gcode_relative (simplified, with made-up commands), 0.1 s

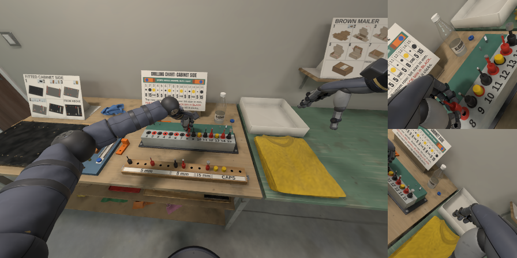R 480 -400 337, 0 0 -100, 98 17 0, 96, tips 15 -12 123, 21 106 124, 4 106 125, -13 107 122, -28 104 102. L 657 28 119, 0 0 -100, -89 46 0, 9, tips 15 -34 124, 22 -61 125, 4 -56 125, -12 -52 122, -27 -55 109. Base. Camera 134 -1 581, 75 0 -66, -1 -100 0

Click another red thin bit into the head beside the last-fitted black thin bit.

T2 G91 G1 X-0.4 Y0.6 Z-1.6 A-0.2 B0.0 C0.0 S0.0
